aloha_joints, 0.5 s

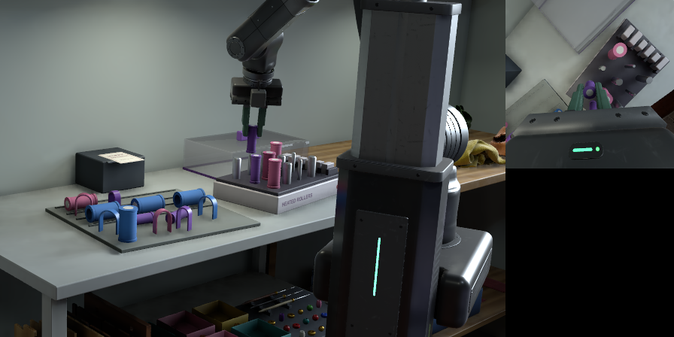R joints -70 34 95 -15 40 49, 326 441 152, 22 13 -97, 51 -86 0, 21. Torso joints 417. Base. Camera -1404 -274 514, 90 37 -23, 39 -92 6
[-1.221, 0.598, 1.651, -0.253, 0.704, 0.863, 0.19, 0.417, 0.000, 0.000, 0.000]

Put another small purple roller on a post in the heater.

[-1.221, 0.669, 1.694, -0.303, 0.587, 0.915, 0.00, 0.417, 0.000, 0.000, 0.000]
